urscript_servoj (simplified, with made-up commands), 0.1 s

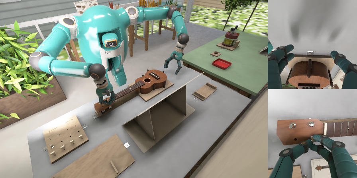R joints 73 57 -61 91 88 -86 -47, 488 -213 83, -6 10 -99, -7 99 10, 0, tips 0 -6 144, 12 9 146, -12 -1 143. L joints 63 84 -69 101 -75 62 28, 426 344 56, 1 -28 -96, 100 5 -1, 89, tips 0 54 145, 12 -53 147, -12 -53 147. Torso joints 478. Base. Camera 995 -347 646, -63 38 -68, 54 84 -3
right: servoj([1.2671, 1.0002, -1.0706, 1.5967, 1.5329, -1.5092, -0.8118])
right: rq_move(255)
right: set_thumb([0.000, -0.006, 0.144])
right: set_index([0.012, 0.009, 0.146])
right: set_middle([-0.012, -0.001, 0.143])
left: servoj([1.0980, 1.4745, -1.2109, 1.7596, -1.3143, 1.0869, 0.4890])
left: rq_move(74)
left: set_thumb([0.000, 0.054, 0.145])
left: set_index([0.012, -0.053, 0.147])
left: set_middle([-0.012, -0.053, 0.147])
set_torso([0.478])
set_base([0.000, 0.000, 0.0000])

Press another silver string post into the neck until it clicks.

right: servoj([1.2700, 1.0026, -1.0685, 1.6011, 1.5339, -1.5121, -0.8077])
right: set_thumb([0.000, 0.005, 0.139])
right: set_index([0.012, -0.008, 0.138])
right: set_middle([-0.012, -0.005, 0.141])
left: servoj([1.0985, 1.4758, -1.2104, 1.7609, -1.3140, 1.0867, 0.4893])
set_base([0.000, 0.000, -0.0001])
